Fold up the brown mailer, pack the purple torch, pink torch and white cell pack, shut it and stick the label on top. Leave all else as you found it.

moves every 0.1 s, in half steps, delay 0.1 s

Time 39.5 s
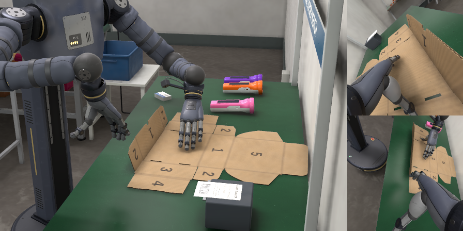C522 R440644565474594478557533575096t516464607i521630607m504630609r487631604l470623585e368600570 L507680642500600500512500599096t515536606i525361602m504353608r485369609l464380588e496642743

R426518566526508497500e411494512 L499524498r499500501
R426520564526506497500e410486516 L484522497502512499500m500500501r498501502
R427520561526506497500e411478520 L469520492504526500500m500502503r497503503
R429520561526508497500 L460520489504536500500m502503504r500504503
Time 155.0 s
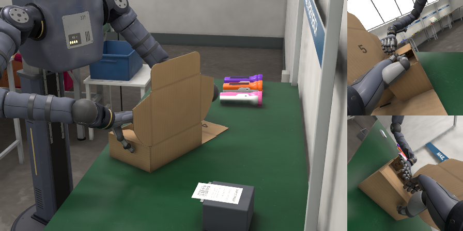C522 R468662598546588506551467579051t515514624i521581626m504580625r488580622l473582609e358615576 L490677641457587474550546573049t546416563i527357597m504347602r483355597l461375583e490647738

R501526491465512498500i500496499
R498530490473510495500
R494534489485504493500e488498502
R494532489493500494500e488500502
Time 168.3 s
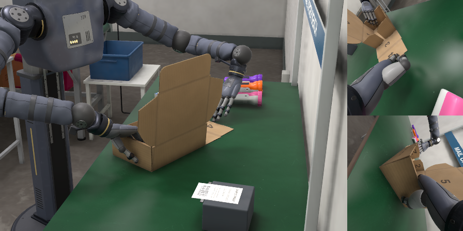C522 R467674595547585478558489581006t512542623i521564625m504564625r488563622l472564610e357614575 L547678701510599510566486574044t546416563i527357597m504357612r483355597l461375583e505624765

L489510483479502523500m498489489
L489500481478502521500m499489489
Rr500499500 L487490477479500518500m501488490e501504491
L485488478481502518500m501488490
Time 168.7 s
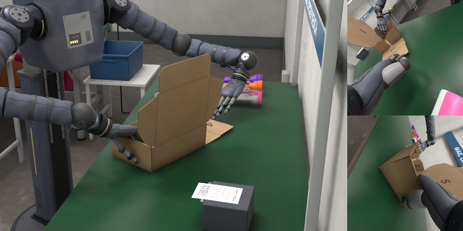C522 R467674594547585478558489581006t512542623i521564625m504563625r488563622l472564610e356614575 L545679699494600493566509574040t546416563i527357597m504364617r483355597l461375583e504627763

L487492481487502511500m501488490
Rr500498499 Lm501489489
R501522502 Li500503503r499501502
Li499505505r499503504
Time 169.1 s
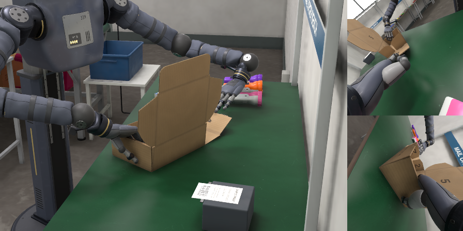C522 R467674594547585478558488581006t512542623i521564625m504563625r488563621l472564610e356614575 L543677697487598485566520573045t546416563i527354594m505357612r483354596l461375583e504628762

Rr500499500 Li499507508m500489489r499504505
L497500492501500502500r499506507
L490492489494500507500i499505506m500489489
L483484483489500510500i499505506m500489489r500506507
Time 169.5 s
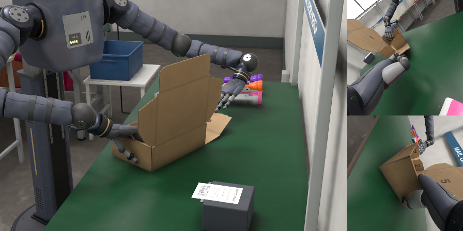C522 R467674594547585478558488581006t512542623i521564624m504563625r488563622l472564610e357614575 L543677696486598484565522573044t546416563i527355595m504358613r482355598l461375583e504628762

L479482478488500513500i500505506r500503503
L478482474488502513500r500498497
L480480475487502511500i501506507m501489489r501496495
R500522500 L483478477488502509500i501507508m502489489r502496495
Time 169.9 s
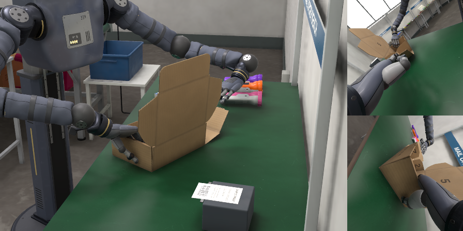C522 R467674594547585478558488581006t512542623i521564624m504563625r488563622l472564610e357614575 L538672692476593474562535570045t546416563i527355595m504356612r482355597l461375583e503629761

L486476480492500507500m502490489r501499498
L491478486495500504500i500500499m501493492r500501501
L497486492i500496495m500496494r499502503
L501496497m499496494
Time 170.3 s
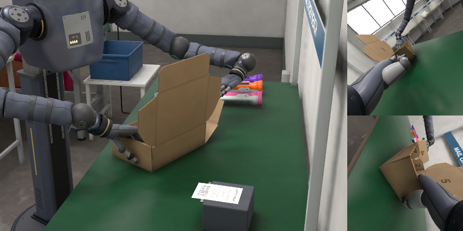C522 R467674594547585479558488581006t512542623i521564625m504563625r488563622l472564610e357614575 L535667689472591468560542568048t546416563i527361601m506345600r483353595l461375583e502631761

Li499497497m497496494r500502502
Lm496496494r500500499
L501502497501500502500m496496494r500500499
Lm498496494r499500500
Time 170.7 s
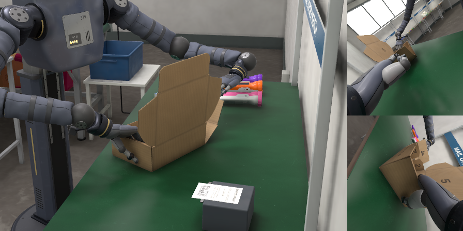C522 R467674594547585479558488581006t512542623i521564625m504563625r488563622l472564610e357614575 L535667689472591468560542568050t546416563i527357597m503345600r482355597l461375583e502630762

L491516488m500496494r500501501
L478538474502498499500m502496494
L465538464m504496494
L461520457501500497500m506496494
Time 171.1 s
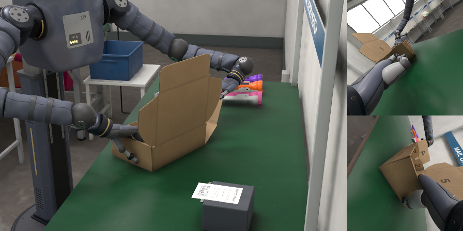C522 R467674594547585478558488581006t512542623i521564625m504563625r488563622l472564610e357614575 L531672685472591469560542568050t546416563i526357597m503343598r482356597l461375583e501632761

L458502451m505496494
L457490448500500500500m503496494e494508496
L456484446499500503500m499498496
L456486446m495500500
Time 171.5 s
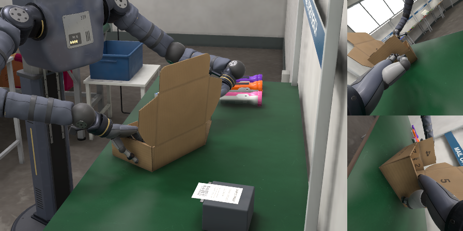C522 R467674594547585478558488581006t512542623i521564625m504563625r488563622l472564610e357614575 L521670673473591469560542568052t546416563i526357597m508339592r482356597l461375583e498636759

L468492461m492502502
L487498483m490501501
Lm491501501
L504502499m495499497
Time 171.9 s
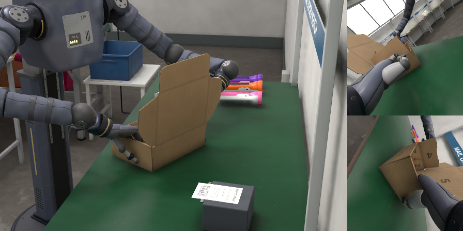C522 R467674594547585478558488581006t512542623i521564625m504563625r488563622l472564610e357614575 L516669669472591468560542568051t546416563i526357597m500342596r482356597l461375583e497638758

Lm502498497
Lm509497496
L502500495498500501500t510504508i495524519m507525521r505529520l510504506
L500496489493500505500t518518525i495530523m504564530r505537524l511510511
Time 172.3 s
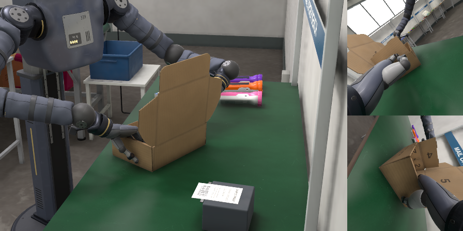C522 R467674594547585478558488581006t512542623i521564625m504563625r488563622l472564610e357614575 L516669668472590467560543568047t549416565i525362602m504345600r484362603l464376585e497638758

L496492484490500508500t510536542i496527519m500560525r504532518l508510510
L497490482490500508500t482552549i499518511m499536507r501519506l503511509
L497494480490500508500t452554538i499514507m499513501r500513502l502511508
L499488479488500507500i499513504m500509500r500512501l502510507
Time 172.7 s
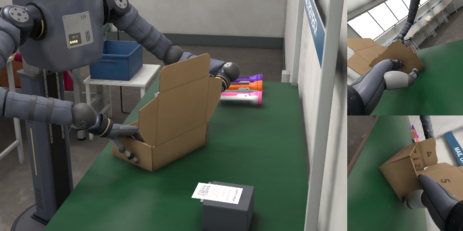C522 R467674594547585478558488581006t512542623i521564625m504563625r488563622l472564610e357614575 L515667665467586461557551564046t552459613i522391623m504404625r487396621l470391599e497639756

L497488482489500506500t473518505i500510501m500512500r500513500l502511506
L497488482490500508500i500512500m500512500r500512500
L497488480488500509500t498506499i500510499m500506500r500511500l501504502
L497488480488502509500t500501500i500511500m500505500r500506500l501500500
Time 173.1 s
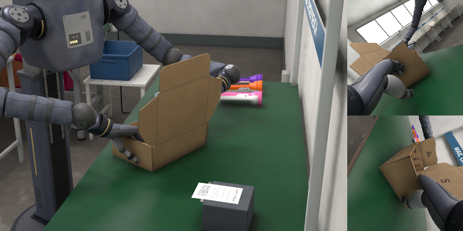C522 R467674594547585478558488581006t512543623i521564625m504563625r488563622l472564610e357614575 L514663661463580454554559559057t515485625i521409626m504416625r487412622l472404606e496641753

L497490482488502509500i500505500m500504500r500505500l501506502
L497488482488500507500t500498500i500505500r500504500l500513503
L494486479488500507500t500502500i500501500l500513503
L488478474487500511500t500495499i500504500m500501500r500502500l500508501
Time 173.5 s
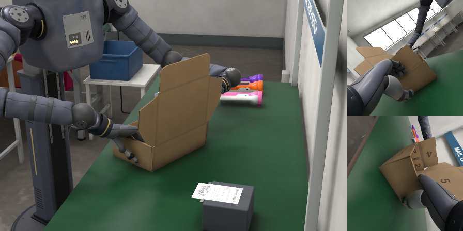C522 R467674594547585478558488581006t512543623i521564625m504563625r488563622l472564610e357614575 L513660657458573446551568553051t515486625i521418625m504421625r487419622l472413609e495642749

L483472472488500513500t500487498i500506499m500503499
L476476470487500511500t500499500i500501500m500499500
L480484469489500510500
L492490467i500496501
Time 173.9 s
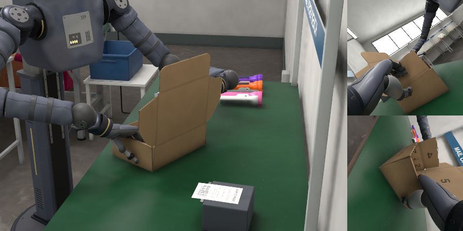C522 R467674594547585478558488581006t512543623i521564625m504563625r488563622l472564610e357614575 L508654651452564440545577545042t515481624i521424625m504422625r487420622l472418609e492645746

L503494467501500497500i500495501
L498502473507500491500
L492506479508500488500i500496500
L495506487505498492500e507494506
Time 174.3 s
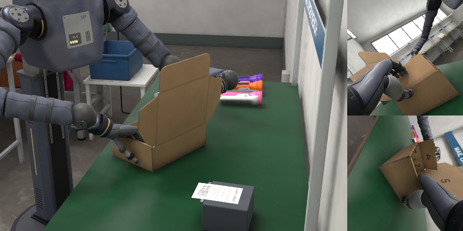C522 R467674594547585478558488581006t512543623i521564625m504563625r488563622l472564610e357614575 L507653646453566441547575546049t515485625i521422626m504420625r487420622l472418609e493645741

L500504494i500496500
hold
hold
L499510492508500486500
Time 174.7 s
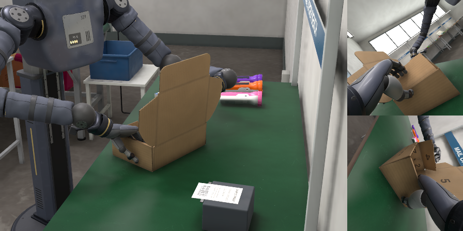C522 R467674594547585478558488581006t512543623i521564625m504563625r488563622l472564610e357614575 L507653645456568441549573548050t515485625i521420625m504420625r487420622l472418609e494644742

L497518486514498474500i500498500
L496522484513496467500
L496524484513494465500i499502500
L497524486511492466500i499504500
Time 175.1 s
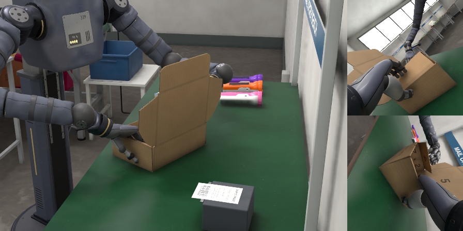C522 R467674594547585478558488581006t512543623i521564625m504564625r488563622l472564610e357614575 L506657643471580447561558554052t515485625i521416625m504420625r487420622l472418609e495643743

L498522488511492466500i499505500
L498522490512492468500i500505500
L501520491511492466500i500505500
L502522495509490467500i500505500
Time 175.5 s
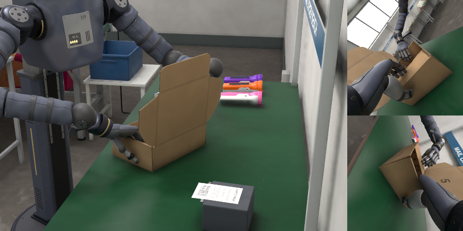C522 R467674594547585478558488581006t512543623i521564625m504564625r488563622l472564610e357614575 L506662641499589454570534563050t515485625i521419625m504420625r487420622l472418609e497641747

L504522499506488466500
L506524500503490467500
L509528501500490470500
L510534505496494478500
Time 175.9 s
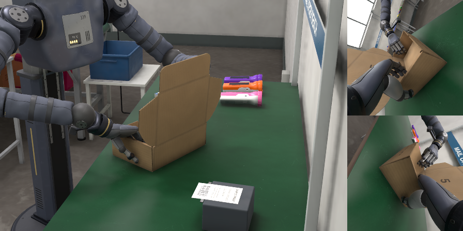C522 R467674594547585478558488581006t512543623i521564625m504564625r488563622l472564610e357614575 L508665641521587456571517568050t515485625i521421625m504420625r487420622l472418609e496641750

L510536509493500488500
L509526507
hold
hold
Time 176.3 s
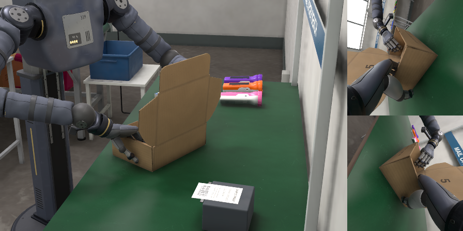C522 R467674594547585478558488581006t512543623i521564625m504564625r488563622l472564610e357614575 L509670642529583453572514568049t515485625i520421625m504420625r487420622l472418609e494643754

hold
Lt500495500i501501500m500505500r500505500l500505500
Li501500500
Lm500505500r500505500l500504500
Lt500496500m500501500r500505500l500505500
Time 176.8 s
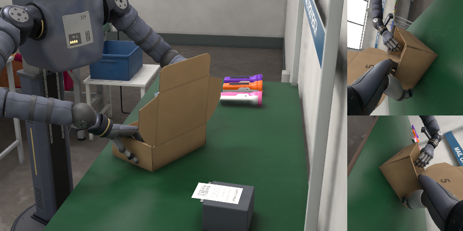C522 R467674594547585478558488581006t512543623i521564625m504564625r488563622l472564610e357614575 L509670642529583453572513568045t515482625i521420625m504424625r487424622l472422609e494643754

Lt500496500m500500499r500505500l500505500
Lt500496500m500500499r500505500l500505500
Lt500496500i500501500r500505500l500505500
Lt500495500i500501500m500500501r500500499l500505500
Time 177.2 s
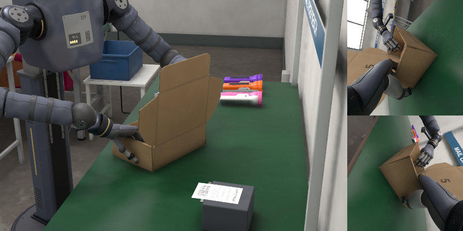C522 R467674594547585478558488581006t512543623i521564625m504564625r488563622l472564610e357614575 L509670642529584453572513568041t515478625i521420625m504423625r487429622l472428609e494643754

Lr500500499l500505500
Lt500495500l500505500
Lt499495500i500501500l500505500
Lt499495500i500501500r501500500l500506500
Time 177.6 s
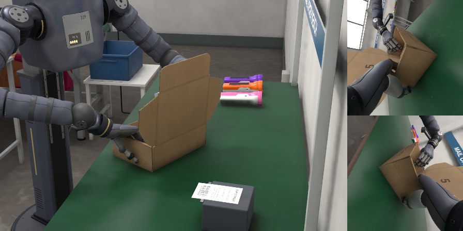C522 R467674594547585478558488581006t512543623i521564625m504564625r488563622l472564610e357614575 L509670643529584453572513568036t516472625i521419625m504423626r487428621l472434609e494643754

Lt500496500l501501500
Lt500495500
Lt500495500
Lt500496500i500501500r499500500
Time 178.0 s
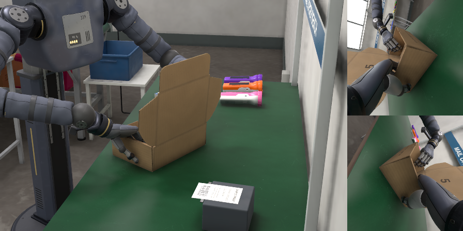C522 R467674594547585478558488581006t512543623i521564625m504564625r488563622l472564610e357614575 L509670642529584453572513568031t515467625i521419625m504423626r488428621l472436610e494643754

Lt500499499m500502499r499499500l500491500
Lt501488495i500507499m500505498r500501500l500490500
Lt503477490i500514498m500508498r500502500
Lt504470486i500518497m500510498r500504499
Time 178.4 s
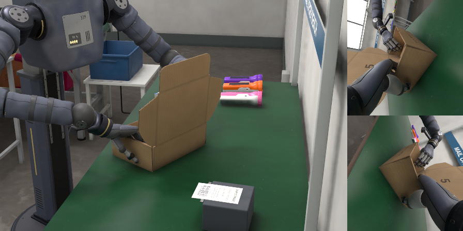C522 R467674594547585478558488581006t512543623i521564625m504564625r488563622l472564610e357614575 L510670643529584454572513569025t515463624i521421625m504424625r487428621l472427610e494643754

Lt504473487r500501500
Lm500508498r500502500l500501500
Lr500503500
L498502494t504475488r500502499
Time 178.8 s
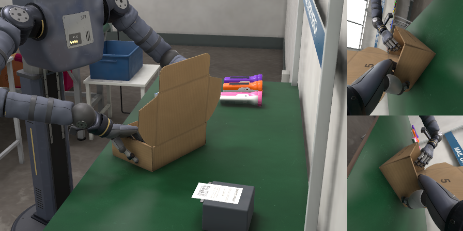C522 R467674594547585478558488581006t512543623i521564625m504564625r488563622l472564610e357614575 L510671643529584454572513569018t515459623i521425625m504427625r487429621l472426610e494642754

Lr501500500l500501500
Lr500499500
L499502496r500501500
hold
L498504494
L498506494
L499508496
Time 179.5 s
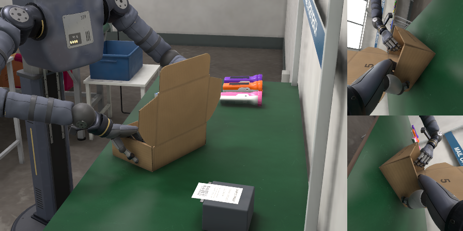C522 R467674594547585478558488581006t512543623i521564625m504564625r488563622l472564610e357614575 L510671643529584453572513569017t515459623i521425625m504428625r487429621l472427610e494643754

L498512494
L498514494
L499516496
L498518494
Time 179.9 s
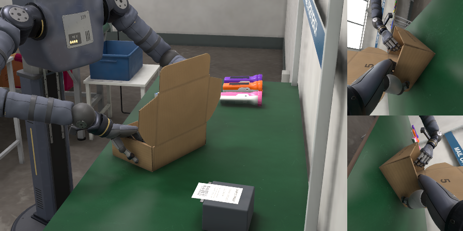C522 R467674594547585478558488581006t512543623i521564625m504564625r488563622l472564610e357614575 L510671643529583453572514569017t514459623i521425625m503428625r487429621l472427610e493643754

hold
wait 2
R501520502497500499500t502504499i499500500m500499500r500499500 L500516496
R503516501t500501500i500501500m500500501r500500501 L500514496
R503514503497500499500t500499500i500502500m500502500r500502500l500502500 L501512497t506476489i500513498l500499500
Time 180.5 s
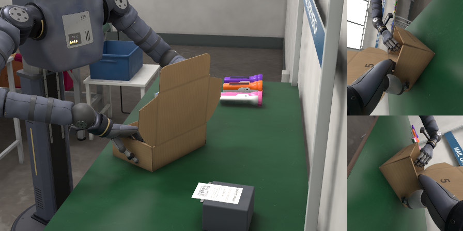C522 R467674595547585478558488580007t512542624i521564625m504564625r488563622l472564610e357614575 L510671643529583453572514568017t514459623i521425625m503427625r487429621l472427610e493643755

R503510503497502497500t500497500i501503500m500503500r500503500l500503500
R503508503t501497499i500504500m500505499r500505499l500505500 L502510499
R506506504499500496500t501487500i500509500m500508500r500508500l500508500 L502510499l500501500
R507502506t502477500i500517500m500515500r500510500l500513500 L502510499
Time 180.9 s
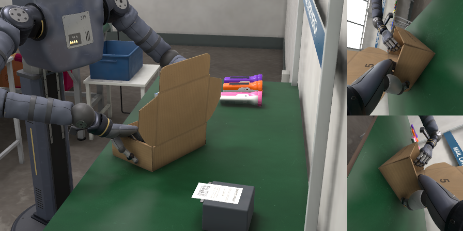C522 R467674595548585478559487580014t512538623i521568625m504568625r487567622l472569610e356614575 L510671643529583453572514568017t515458623i521425625m503427625r487429621l472427610e493643755

R506500504497502497500t502472501i500522501m500517501r500516500l500517500 Lt505477489i499514497m501508498r500503499
R505498502i500514501m500514501r500512500l501511500 Ll500499500
R504492500i500504500m500506500r500509500
R504478500499502498500i500497500m500501500l500503499
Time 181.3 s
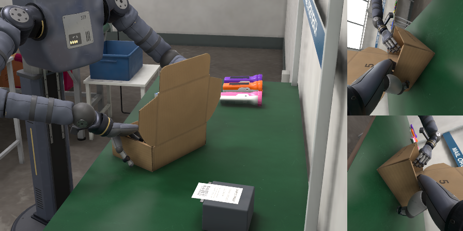C522 R468673596549584478559487580062t514510624i521589626m504586626r487583622l473586610e357614576 L510671643529583453572514568017t515458622i520425625m504427625r487429621l472427610e493643755

R503464501i500496500
R500454500501502502500m500499500 Lt505478490r501504499l501501500
R496452501502502506500
R494446507503506509500
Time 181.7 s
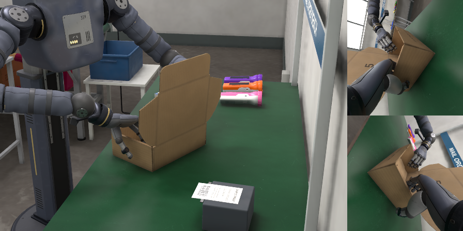C522 R468665596549584477560487579062t514508624i521585626m504586625r487586622l472588609e356612575 L510671643529583453572514568017t515458623i520425625m504427625r487429621l472427610e493642755

R489438510506510515500
R483432513510514520500
R481434513510514520500
R488460507507510512500
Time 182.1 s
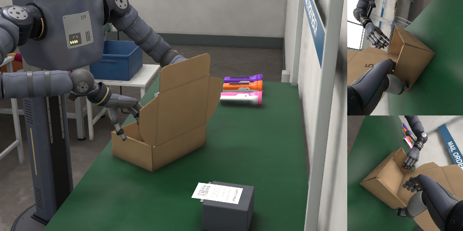C522 R464651599537591478568490573062t514508624i521585626m504585625r487586622l472588609e355606573 L510671643529583453572514568017t515458623i520425625m504427625r488429621l473428610e493642755

R496488501502504506500
hold
hold
hold
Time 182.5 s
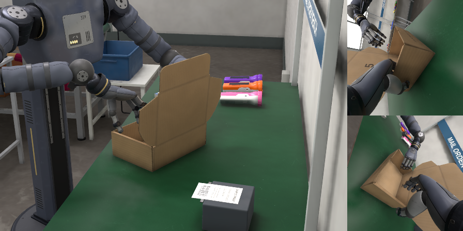C522 R463647599532592479570492571062t514508624i521585626m504585625r487586622l472588609e356604572 L510671643529584453572514568017t515458623i520425625m504427625r488429621l473428610e493642755

L503508501
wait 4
Lt505479490i500515497
hold
hold
L505506502
L506504504
hold
L503504501t504479491r500505499
